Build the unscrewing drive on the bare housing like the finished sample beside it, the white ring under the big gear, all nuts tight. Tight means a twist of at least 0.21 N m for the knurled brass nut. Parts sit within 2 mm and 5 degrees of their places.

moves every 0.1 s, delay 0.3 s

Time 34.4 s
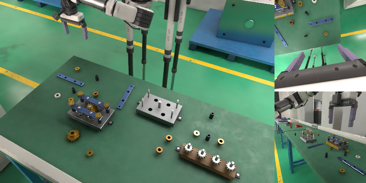C547 R417661499500600500411500545110e503624477

hold
B503503502
B510509507
B521519514
B530528521
B537535525
B541538528
B541539528
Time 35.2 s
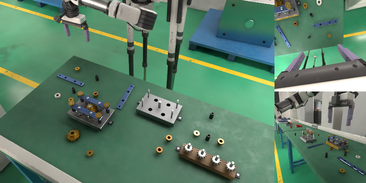C547 R422661490500600500410500543110e506624471

B538536526
B532530522
B524522516
B513512509
hold
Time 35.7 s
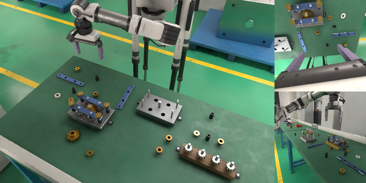C547 R441661456500600500406500535110e528624444

hold
hold
hold
hold
hold
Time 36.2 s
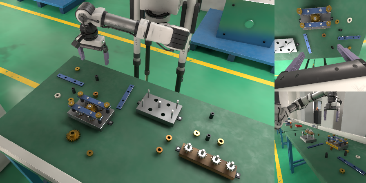C547 R448661446500600500405500532110e536624436

hold
R499507500500493500500
R497514500500486500500
R496518501500482500500
R496518501500481500500
R497519501500480500500e499507497
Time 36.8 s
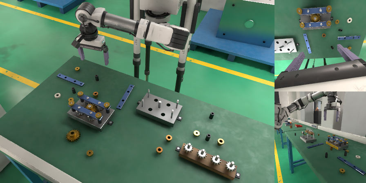C547 R448662446500600500404500529110e536624436

R497519500500480500460e497514493
R496520501500481500460e497512494
R496519501500481500460e498505497
R496519501500481500460e498502499
R496518501500480500460e497509496
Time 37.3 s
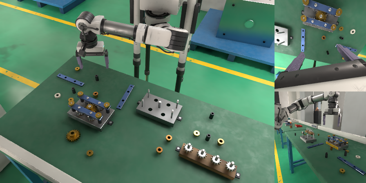C547 R446670446500600500400500499110e535627435

R496519501500480500467e496517493
R496519501500481500500e497515494
R496519500500481500500
R496519500500481500500
R496519501500480501500
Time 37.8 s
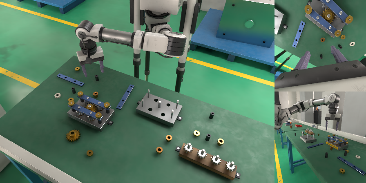C547 R444681447500600500407500462070e533631433

R496520501500480501500
R497520501500481500500
R496521501500481500500
R496525501500481500500
R496528501500481500500
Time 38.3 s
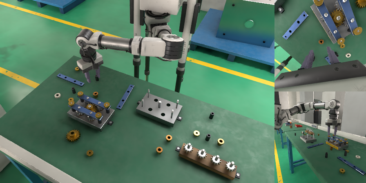C547 R442691447499600500426500433044e532633432

R498533500499486500500
R499536500500492500500
R499531500500497500500
R499520500
R500509500
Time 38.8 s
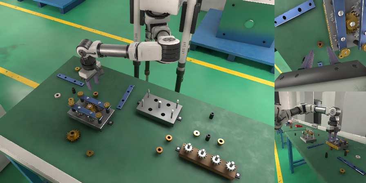C547 R440704447500600500450500413044e529636431

hold
hold
R500500500
hold
R500504500
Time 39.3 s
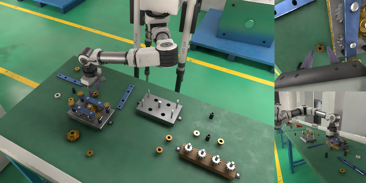C547 R440714447500600500453500412044e528640429

R501510500
R501512500
R501510500
R500506500
hold
hold
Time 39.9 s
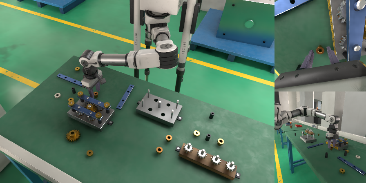C547 R440717447500600500453500412044e528642429

R500500500500500501475
hold
R500500500500500500500
hold
hold
hold
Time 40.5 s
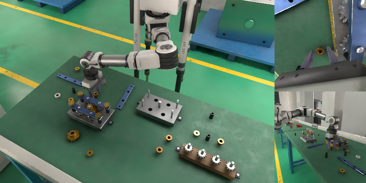C547 R440719447499600500453499412044e528643429

hold
hold
R502489500500500500490
R507479499
R521472497
R537472494
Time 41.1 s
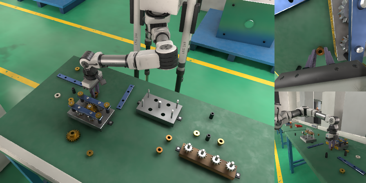C547 R440718447500600500453500412027e528643429

R550476492
R555480491
R556482491
R556483491
R557483491
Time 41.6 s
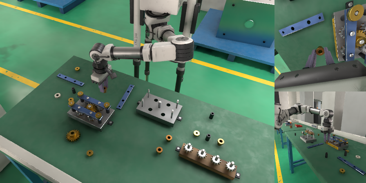C547 R456706444499600499453499412026e543636433

R557483491
R556482490
R556483490
R556485491
R554488491
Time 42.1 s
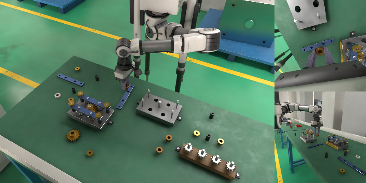C547 R485697439499600499453499412026e573634447

R548498492
R540511493
R530527495
R522537496
R514536498500500500500
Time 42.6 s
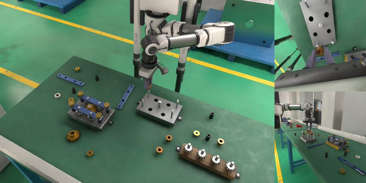C547 R511692435499600500453499412026e595638467

R508527499
R503517500
R500510500
hold
hold
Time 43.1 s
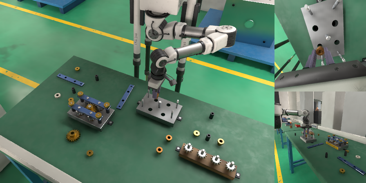C547 R520706433499600500453500412026e602647473

hold
R500500500
hold
R501501500
R501501501
R501502501
R501503500
R500505500
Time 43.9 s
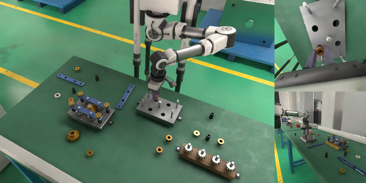C547 R520709433500600500453499412026e602649473

R500507500
R500509500
R500510500
R500510500
R500509500
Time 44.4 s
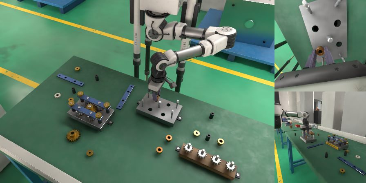C547 R520711433500600500453500412026e602650474

R500506500
hold
hold
R500502500500500500511
hold
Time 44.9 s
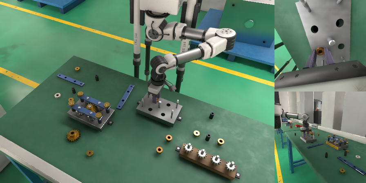C547 R520716433500600499453499412026e602652473

hold
hold
R500495501
R500485501
R501473498
R502465494
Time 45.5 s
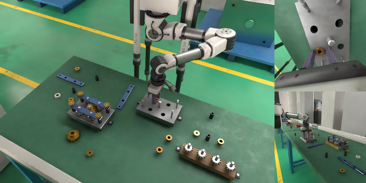C547 R520716433500600499453499412037e602652473

R504466484500500500507
R506473471
R509481458
R511487449
R511491447
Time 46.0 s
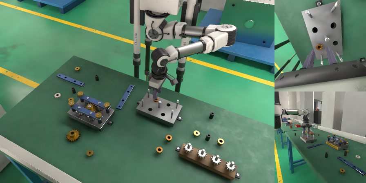C547 R521703430500600499453499412037e601646474

R511493449
R510497455
R509503462
R508514464
R508525461
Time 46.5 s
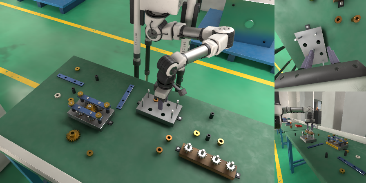C547 R525696409499600500453500412044e595644465

R508533460
R508534463
R506530473
R503522484
R501514492
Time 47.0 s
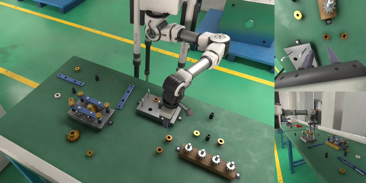C547 R530704387499600500453500412044e589649456

hold
hold
hold
R500500500
R500501500
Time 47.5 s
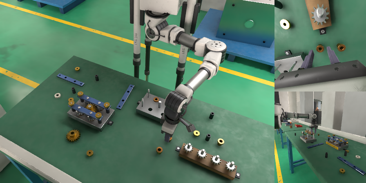C547 R531714378500600500453500412044e586655452

R500507500
R500512500
R500512500
R500508500
hold
hold
